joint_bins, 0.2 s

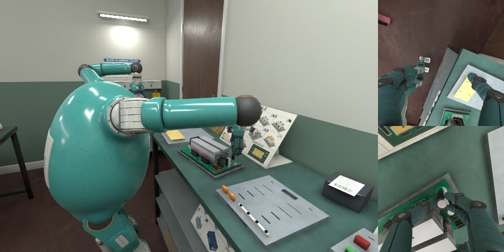R joints 94 63 -79 93 -84 82 -12, 516 -228 83, 0 0 -100, -48 -88 0, 14, tips 0 -16 145, 12 15 146, -12 15 147. L joints 109 123 -81 132 -66 94 42, 267 403 220, -1 0 -100, 99 15 -1, 105, tips 0 62 145, 12 -61 147, -12 -61 147. Torso joints 465. Base. Camera -145 -787 482, 54 78 -31, 83 -56 2

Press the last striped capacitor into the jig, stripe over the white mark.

128 127 128 127 128 129 128 0 128 128 128 128 128 128 128 128 128 128 128 128 128 128 128 128 214 128 128 128 128 128 128 128 128 128 128 128 128 128
